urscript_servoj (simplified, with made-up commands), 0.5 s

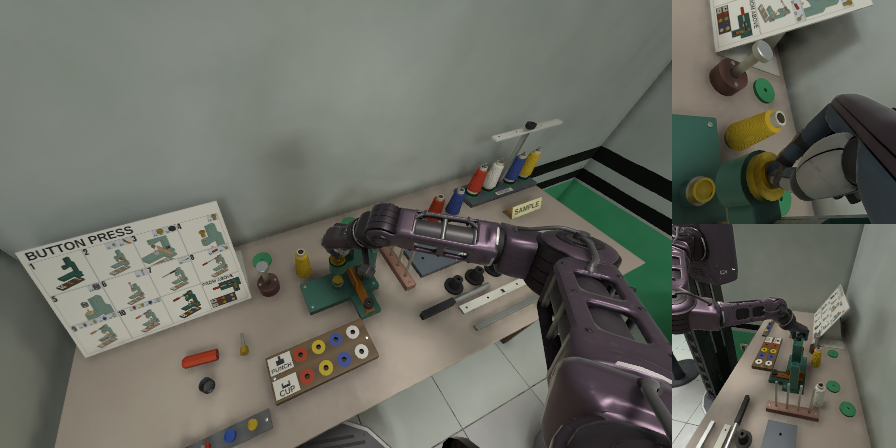R joints 63 44 -83 105 55 -46 4, 499 -70 168, 17 -8 -98, 50 87 1, 0, tips 10 39 104, 14 44 105, 6 37 53, -8 34 48, -18 34 43. Torso joints 783. Base. Camera 126 -13 702, 66 -9 -74, -14 -99 0
servoj([1.0954, 0.7717, -1.4571, 1.8378, 0.9531, -0.7994, 0.0625])
rq_move(255)
set_thumb([0.010, 0.039, 0.104])
set_index([0.014, 0.044, 0.105])
set_middle([0.006, 0.037, 0.053])
set_ring([-0.008, 0.034, 0.048])
set_little([-0.018, 0.034, 0.043])
set_torso([0.783])
set_base([0.000, 0.000, 0.0000])

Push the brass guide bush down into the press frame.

servoj([1.0743, 0.7569, -1.4673, 1.7978, 0.9473, -0.7766, 0.0461])
set_thumb([0.013, 0.048, 0.100])
set_index([0.016, 0.031, 0.100])
set_middle([0.006, 0.038, 0.053])
set_ring([-0.008, 0.035, 0.047])
set_little([-0.018, 0.035, 0.043])
set_base([0.000, 0.000, -0.0002])
